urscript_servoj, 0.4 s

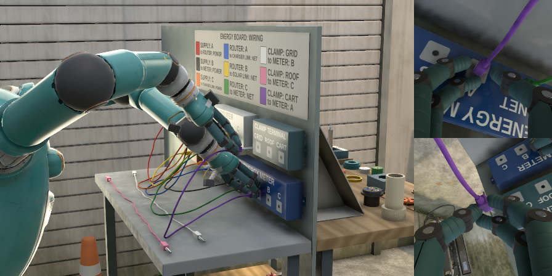R joints 147 97 -108 128 77 -65 -2, 525 -285 245, 68 -1 -74, 30 92 26, 0, tips 0 -9 145, 12 12 147, -12 -2 142. L joints 122 19 -98 71 62 -65 23, 650 -105 77, 68 -2 -73, -26 93 -27, 15, tips 0 17 144, 12 -21 146, -12 -9 143. Torso joints 424. Base. Camera 27 -1455 510, 34 92 -19, 94 -35 -1
servoj([2.5597, 1.6949, -1.8866, 2.2279, 1.3500, -1.1424, -0.0293]) # right
rq_move(255) # right
set_thumb([0.000, -0.009, 0.145]) # right
set_index([0.012, 0.012, 0.147]) # right
set_middle([-0.012, -0.002, 0.142]) # right
servoj([2.1322, 0.3303, -1.7022, 1.2469, 1.0846, -1.1322, 0.4059]) # left
rq_move(224) # left
set_thumb([0.000, 0.017, 0.144]) # left
set_index([0.012, -0.021, 0.146]) # left
set_middle([-0.012, -0.009, 0.143]) # left
set_torso([0.424])
set_base([0.000, 0.000, 0.0000])

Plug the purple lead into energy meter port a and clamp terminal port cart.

servoj([2.5609, 1.6950, -1.8858, 2.2278, 1.3511, -1.1435, -0.0298]) # right
set_thumb([0.000, 0.003, 0.140]) # right
set_index([0.012, -0.009, 0.136]) # right
set_middle([-0.012, -0.004, 0.141]) # right
servoj([2.1605, 0.3434, -1.7154, 1.2938, 1.0992, -1.1425, 0.4378]) # left
rq_move(208) # left
set_thumb([0.000, 0.021, 0.145]) # left
set_index([0.012, -0.020, 0.147]) # left
set_middle([-0.012, -0.020, 0.146]) # left
set_base([0.000, 0.000, -0.0001])
